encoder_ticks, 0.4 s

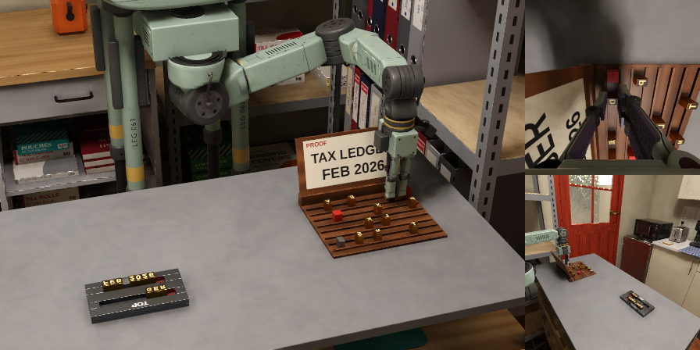R joints -98 101 80 105 76 97 -97, 567 332 39, 0 0 -100, 100 -4 0, 17. Torso joints 598. Base. Camera 1943 -467 998, -81 29 -51, 34 94 0
928,3202,2953,3248,2915,3148,950,17,598,0,0,2048

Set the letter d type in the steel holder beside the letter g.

929,3206,2949,3245,2911,3152,950,13,598,0,0,2048
